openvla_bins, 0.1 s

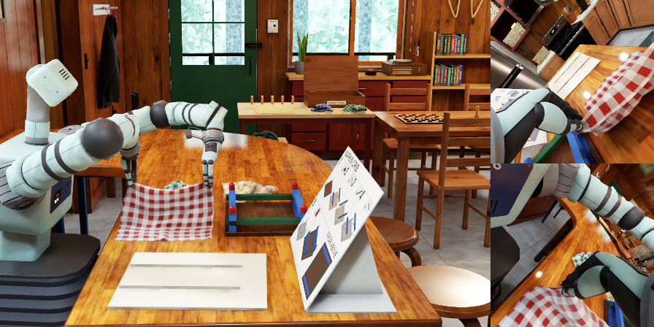R -334 53 1812, 0 97 25, 3 -25 97, 0, tips 10 31 106, 17 39 104, 5 42 106. L -105 54 1807, 1 97 24, -1 -24 97, 0, tips 12 -33 105, 19 -41 105, 5 -41 105. Base. Camera 1626, 0 -97 -24

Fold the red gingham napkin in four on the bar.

128 131 135 128 128 128 0 128 128 128 128 128 128 128 128 128 128 132 134 128 128 128 1 128 128 128 128 128 128 128 128 128 128 128 128
